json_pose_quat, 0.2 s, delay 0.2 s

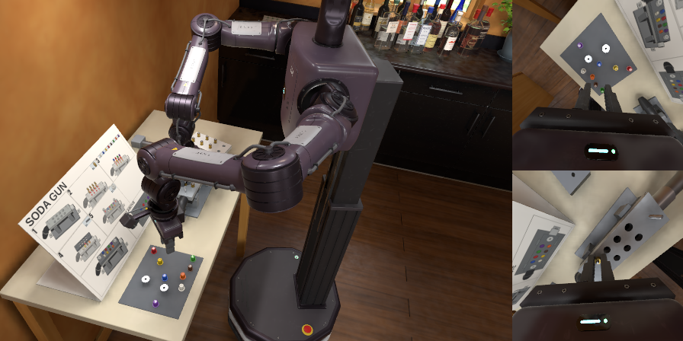R 433 19 955, 0 0 -100, -87 -49 0, 11. L 446 321 1017, 0 0 -100, 49 -87 0, 25. Base. Camera 314 929 1812, -9 -75 -66, -100 5 9
{"right": {"position": [0.433, 0.019, 0.955], "rotation": [0.000, -0.863, 0.505, 0.001], "gripper": 0.011}, "left": {"position": [0.446, 0.321, 1.017], "rotation": [0.000, 0.967, 0.253, 0.001], "gripper": 0.025}, "base": [0.000, 0.000, 0.000]}

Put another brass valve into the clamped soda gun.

{"right": {"position": [0.433, 0.019, 0.954], "rotation": [-0.001, -0.863, 0.506, 0.001], "gripper": 0.026}}
